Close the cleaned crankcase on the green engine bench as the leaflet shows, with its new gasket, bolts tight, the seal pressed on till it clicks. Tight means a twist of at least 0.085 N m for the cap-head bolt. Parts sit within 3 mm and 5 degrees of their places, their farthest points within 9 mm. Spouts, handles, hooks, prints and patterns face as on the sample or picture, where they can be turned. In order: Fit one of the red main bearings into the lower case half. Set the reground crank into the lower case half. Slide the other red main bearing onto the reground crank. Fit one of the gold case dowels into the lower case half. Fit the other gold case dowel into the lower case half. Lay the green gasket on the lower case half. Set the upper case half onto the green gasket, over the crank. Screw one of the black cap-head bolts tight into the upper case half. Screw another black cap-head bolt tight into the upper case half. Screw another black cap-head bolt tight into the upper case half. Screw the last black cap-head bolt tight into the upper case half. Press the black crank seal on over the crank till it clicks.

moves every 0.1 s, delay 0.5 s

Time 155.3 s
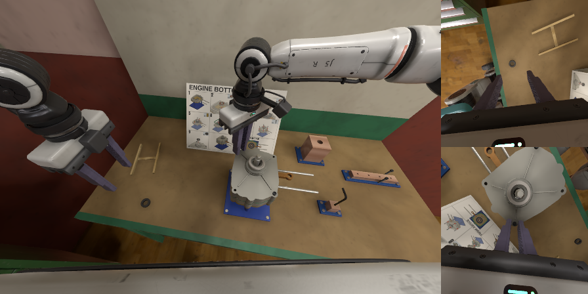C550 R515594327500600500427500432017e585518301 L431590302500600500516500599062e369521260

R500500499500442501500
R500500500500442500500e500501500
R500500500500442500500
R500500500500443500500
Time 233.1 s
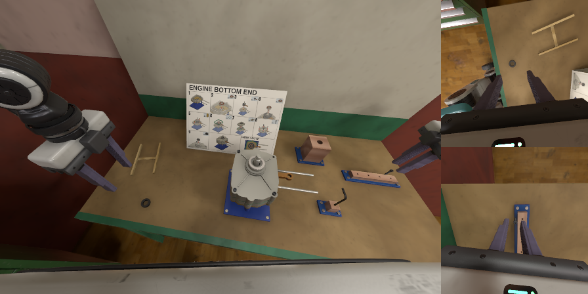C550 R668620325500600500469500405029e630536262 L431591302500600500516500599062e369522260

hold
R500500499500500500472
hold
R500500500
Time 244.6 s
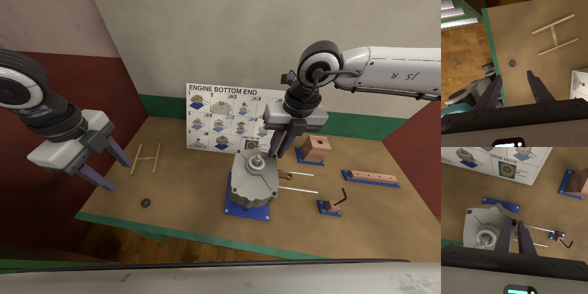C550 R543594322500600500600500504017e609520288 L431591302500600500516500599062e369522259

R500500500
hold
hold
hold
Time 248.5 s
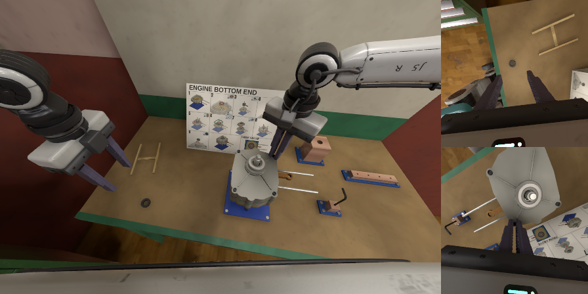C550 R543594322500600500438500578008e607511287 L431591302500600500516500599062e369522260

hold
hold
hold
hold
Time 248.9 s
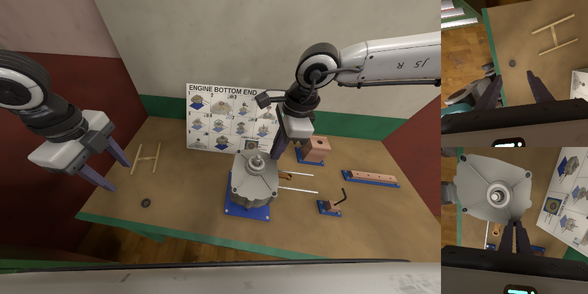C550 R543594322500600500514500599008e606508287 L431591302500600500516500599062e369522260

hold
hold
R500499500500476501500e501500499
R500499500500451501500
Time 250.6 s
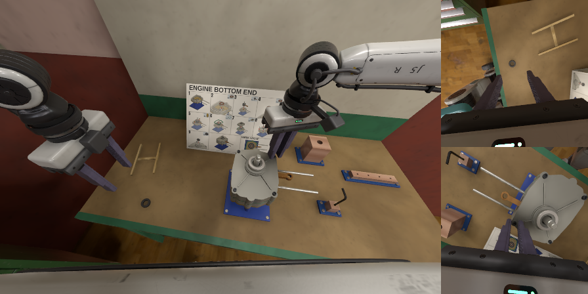C550 R543594322500600499404500472017e608514287 L431591302500600500516500599062e369522260

R500500500500442500500
R500500500500442500500
R500501500499442500500
R500501500499442500500e501503500
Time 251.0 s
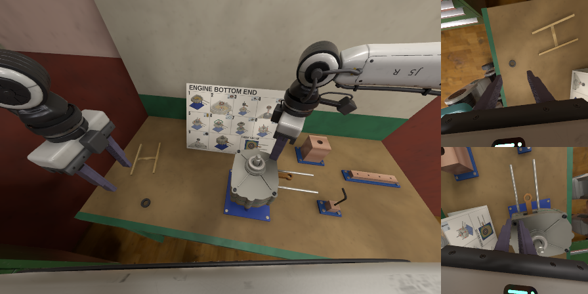C550 R543594322500600500451500413017e609516287 L431591302500600500516500599062e369522260

R500500500500442501500
R500499500500442501500
R500500500500443500500e499501501
R500500500500443500500
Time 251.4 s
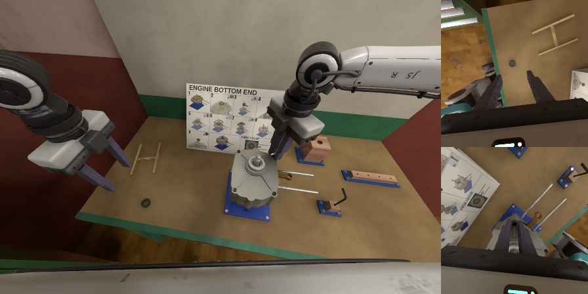C550 R543594322500600500548500412017e609518288 L431591302500600500516500599062e369522260

R499500500500442500500
R500501500500442500500
R500501500500446500500e499502501
R500501500500467500500
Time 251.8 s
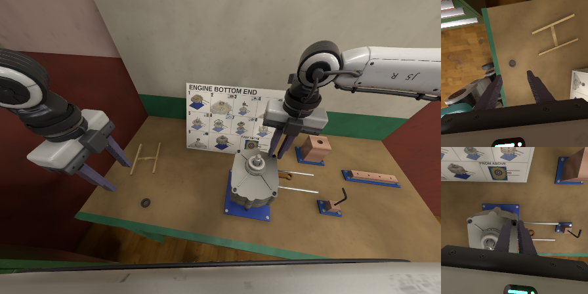C550 R543594322500600500598500482017e609520288 L431590302500600500516500599062e369522260

R500500500500489500500
hold
hold
R500500500500500500484
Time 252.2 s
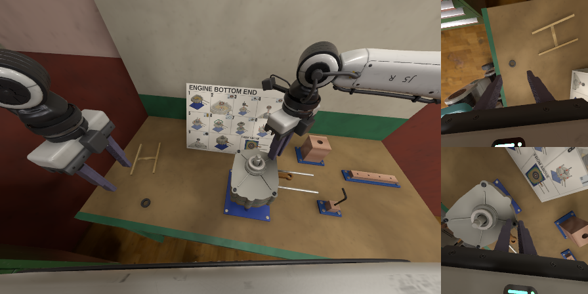C550 R543594322500600500577500564017e610522288 L431591302500600500516500599062e369522260

hold
hold
hold
R500500500500504500500
R500500500500525499500
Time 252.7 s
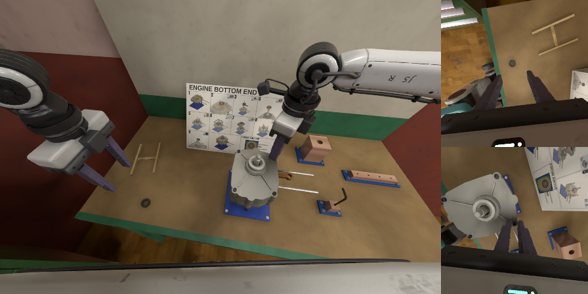C550 R543594322500600500563500578017e610522288 L431590302500600500516500599062e369522260

R500500500500547499500
R500500500500556500500e500495499
R500500500500557500500
R500500500500558500500
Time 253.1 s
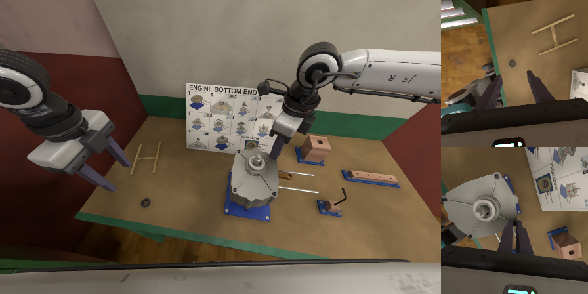C550 R543594322500600500563500578009e610522288 L431590302500600500516500599062e369522260

R500500500500558500500
R500500500500558499500e500494499
R500500500500558499500
R500500500500558499500
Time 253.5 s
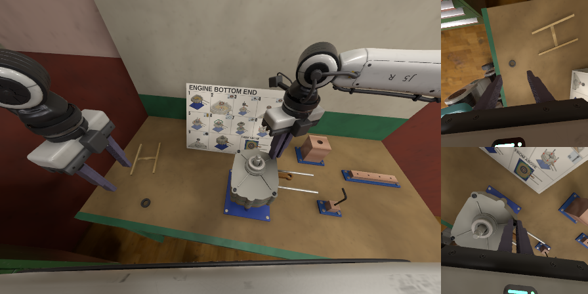C550 R543594322500600500598500519009e609521288 L431591302500600500516500599062e369522260

R500500500500557500500
R500500500500557500500e499494499
R500500501500558499500
R500500501500558499500
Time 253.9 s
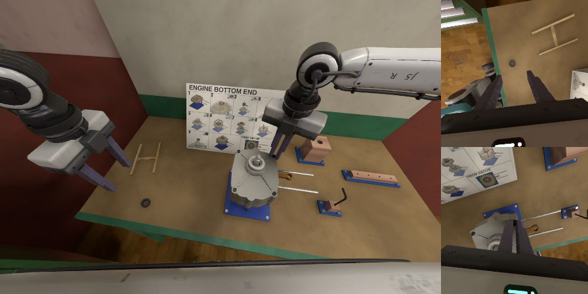C550 R543594322500600500576500435009e609519288 L431591302500600500516500599062e369522260

R500500501501558500500
R500500501501558500500e499494499
R500500501501558499500
R500500501501558499500
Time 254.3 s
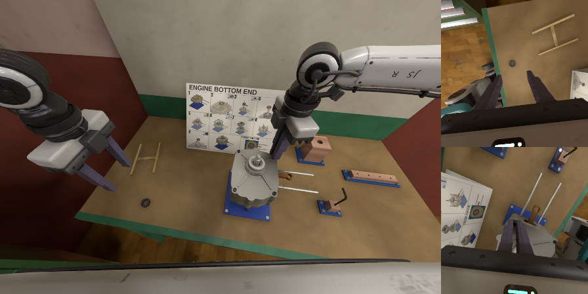C550 R543594322500600500498500400009e609518288 L431590302500600500516500599062e369522260

R500500501501558500500e498493499
R500500501501558500500
R500500501500558499500
R500500501500558499500
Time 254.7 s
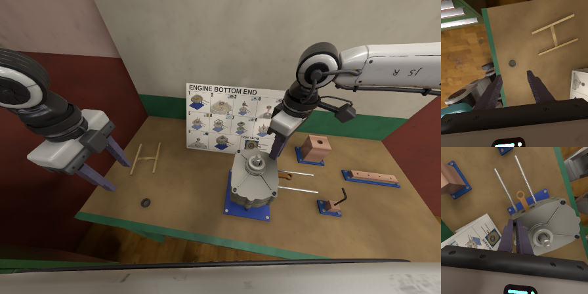C550 R543594322500600500421500439009e608516287 L431590302500600500516500599062e369522260

R500500501501557499500e497492499
R500500501501557499500
R501500501500558500500
R501500501500558500500e498492499
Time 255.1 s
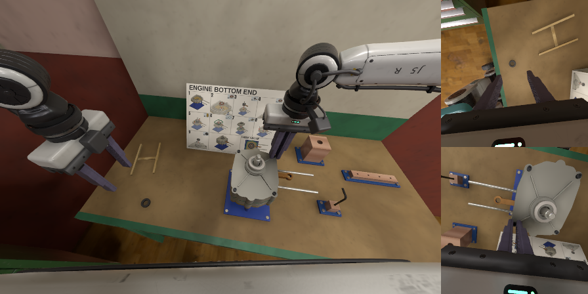C550 R543594322500600500403500523009e608513287 L431591302500600500516500599062e369522260

R501500501500554499510
R501500501500533499508
R501500501500511499500
R500500500500502500500
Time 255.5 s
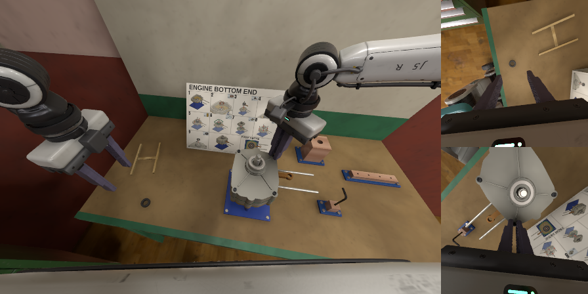C550 R543594322500600500456500590009e607510287 L431590302500600500516500599062e369522260

hold
hold
hold
hold
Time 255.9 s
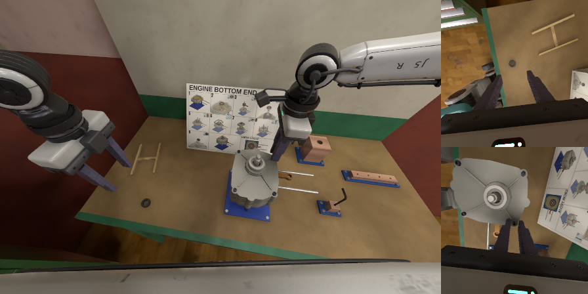C550 R543595322500600500518500598019e606508286 L431591302500600500516500599062e369522260

hold
R500499500500475500500
R500499500500450500500
R501499500500443500500e502505500
R500500500500442500500
R500500500500442500500
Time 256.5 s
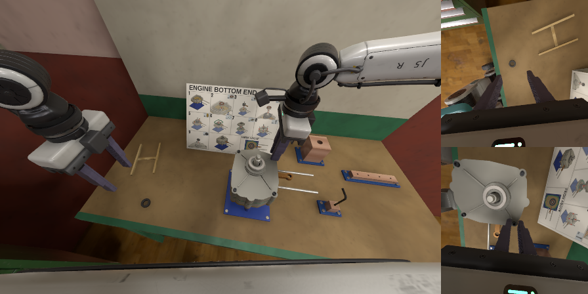C550 R543595322500600500518500598017e606508286 L431591302500600500516500599062e369522260

R500500500500442500500
R500500500500442500500e502504500
R500500500499442500500
R500500499499442500500
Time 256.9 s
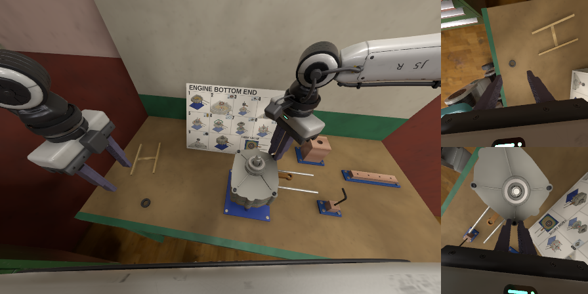C550 R543594322500600500450500587017e607510287 L431591302500600500516500599062e369522259

R500500500500443501500e502505500
R500500500500443501500
R500500500500442500500
R500501500500442500500e500504501
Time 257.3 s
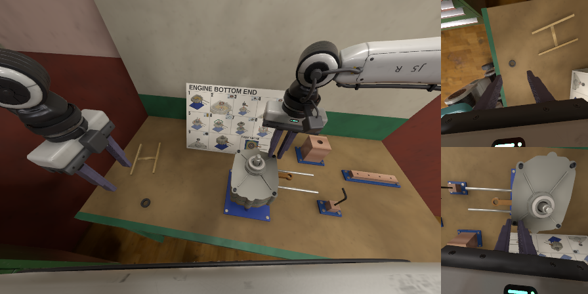C550 R543594322500600500401500515017e608513287 L431590302500600500516500599062e369522260

R500500500499442501500
R500500500499442500500
R500500500500442500500e500503501
R500500500500442501500
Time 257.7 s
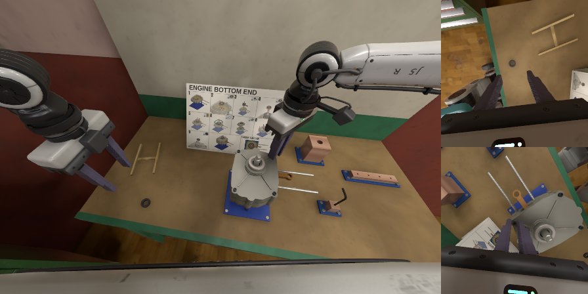C550 R543594322500600500426500433017e608515287 L431590302500600500516500599062e369522260

R500500500500442501500
R500500500500442500500
R500500500500442500500e498500501
R500501500500443500500
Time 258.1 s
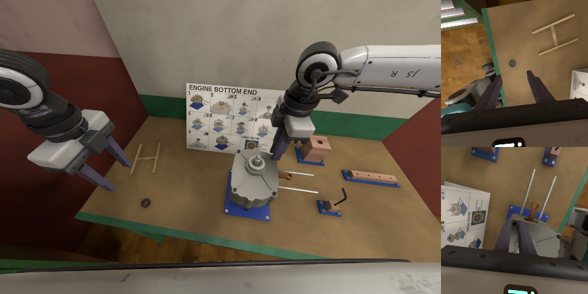C550 R543594322500600500506500400017e609518288 L431591302500600500516500599062e369522260

R500500500500443500500
R500500500499442500500
R500500500499442500500
R500500500500442500500e500500500
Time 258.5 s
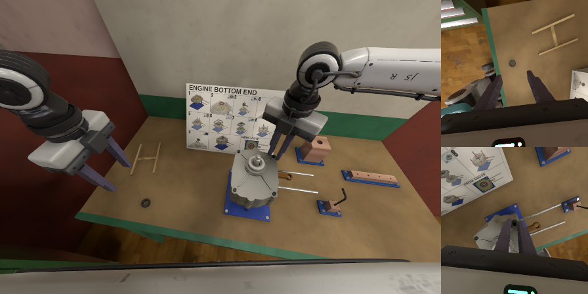C550 R543594322500600500581500442017e609520288 L431591302500600500516500599062e369522260

R500501500500446500500
R500501500500467500500
R500500500500489500500
hold
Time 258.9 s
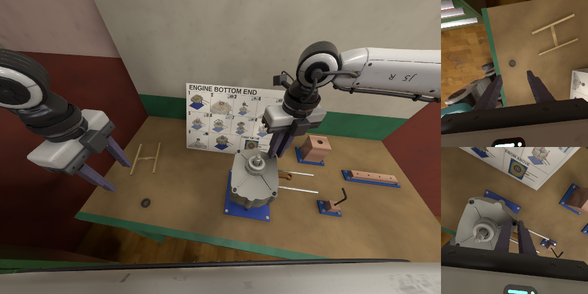C550 R543594322500600500596500526017e609521288 L431590302500600500516500599062e369522260

R500500500
hold
hold
R500501500500500500484
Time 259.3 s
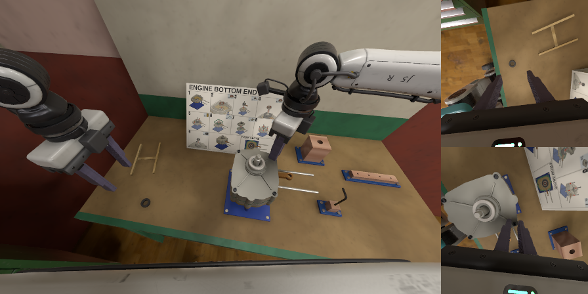C550 R543594322500600500563500577017e609522288 L431590302500600500516500599062e369522260

hold
hold
hold
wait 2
R500500501500504500500
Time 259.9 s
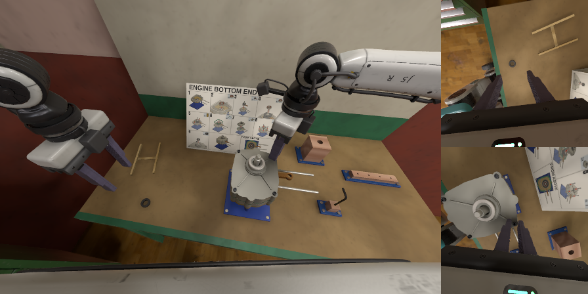C550 R543594322500600500562500578017e609522288 L431590302500600500516500599062e369522260

R500500501500525500500
R500500500500547500500
R500500500501556500500e500495499
R500500500501557500500
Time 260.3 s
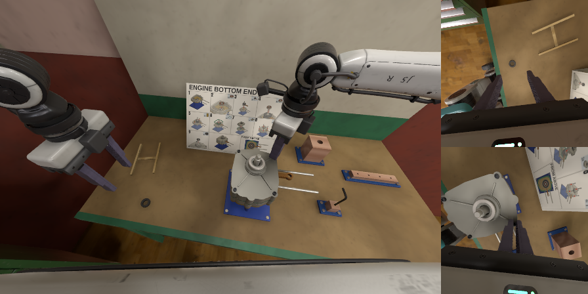C550 R543594322500600500562500578008e609522288 L431590302500600500516500599062e369522260

R500500500500558500500
R500500500500558500500e498495500
R500500500500558499500
R500500500500558499500
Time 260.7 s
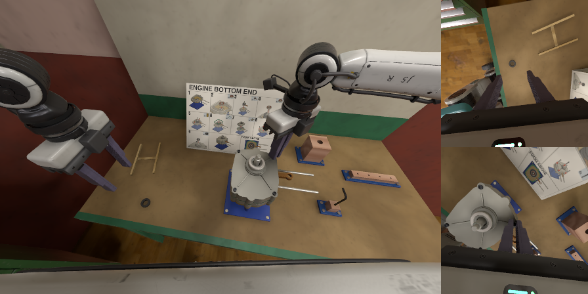C550 R543594322500600500592500540008e609522288 L431590302500600500516500599062e369522260

R500500500500558500500
R500500501500558500500e500495499
R500500501500557500500
R500500501500557499500
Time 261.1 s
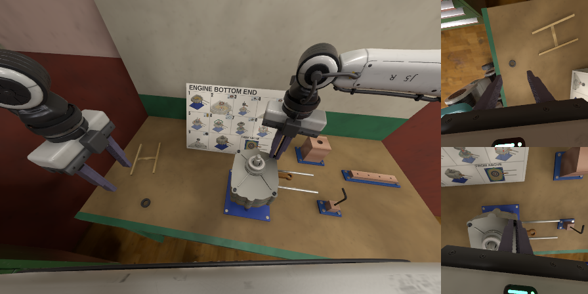C550 R543595322500600500589500454008e609520288 L431591302500600500516500599062e369522260

R500500501500558499500e498494500
R500500501501558499500
R500500501501558499500
R500500501501558500500
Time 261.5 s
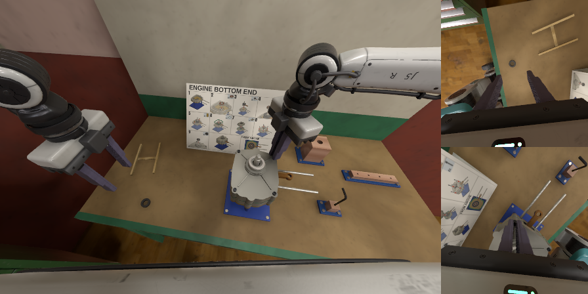C550 R543595322500600500520500402008e609519288 L431590302500600500516500599062e369522260

R500500501501558500500e500493498
R500500501501558499500
R500500501501558499500
R500500501501558499500
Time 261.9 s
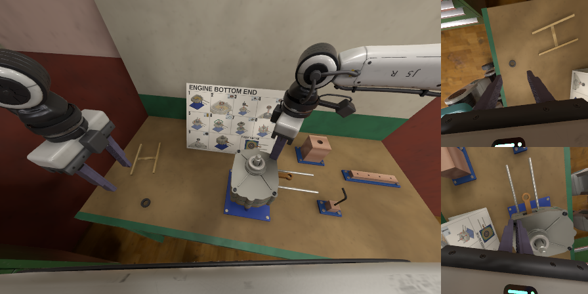C550 R543595322500600499446500416008e608517288 L431590302500600500516500599062e369522260

R501500501500558499500e498492499
R501500501500558499500
R501500501501558499500
R501500501501558499500
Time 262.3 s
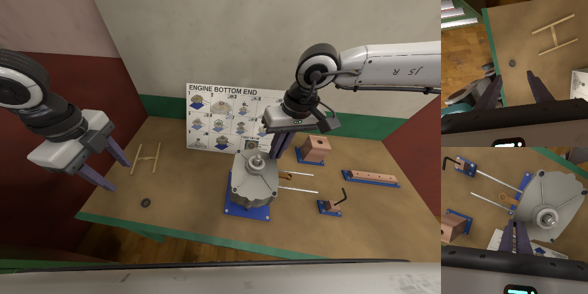C550 R543595322500600500400500501008e608514287 L431590302500600500516500599062e369522260

R501500501500558499500e497491499
R501500501500554499510
R501500501500533499509
R501499501
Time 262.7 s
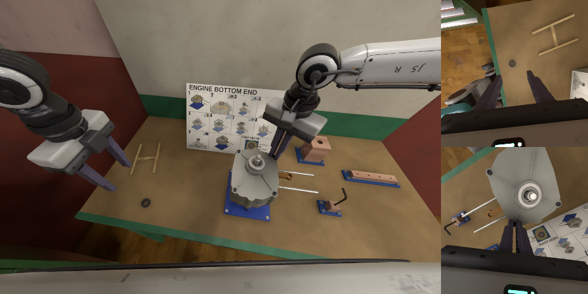C550 R543595322500600499430500571008e607512287 L431590302500600500516500599062e369522260

hold
R500500500500500500500
hold
hold
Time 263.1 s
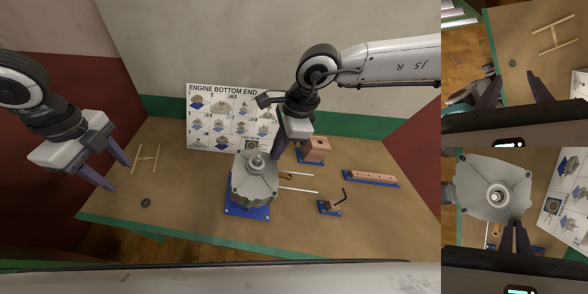C550 R543595322500600500514500599008e607509287 L431590302500600500516500599062e369522260

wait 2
R501499499500476500500
R503498499500452500500
R502499500500445500500e502504500
R501500500499444500500
R500500501500444500500
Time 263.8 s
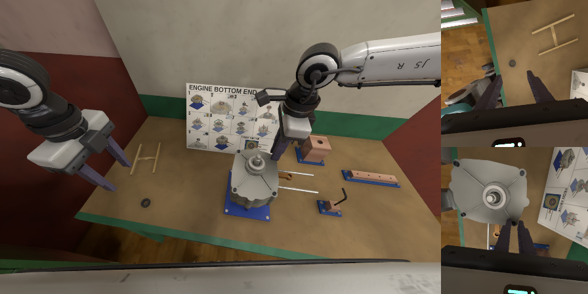C550 R543594322500600500518500598017e606509286 L431590302500600500516500599062e369522260

R500500501500444500500
R500500501500444500500e501504501
R500500501500444501500
R500500501500444501500
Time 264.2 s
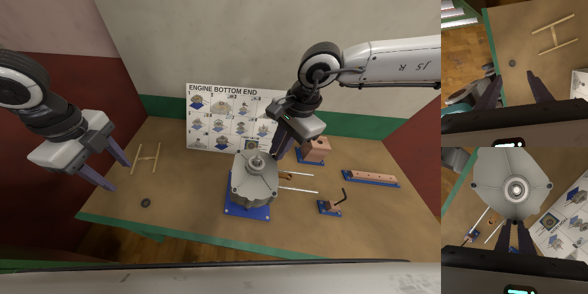C550 R544594322500600500452500588017e607511286 L431590302500600500516500599062e369522260

R500500501500444500500
R500500501500444500500e499502501
R500500500500445500500
R500500501500445500500
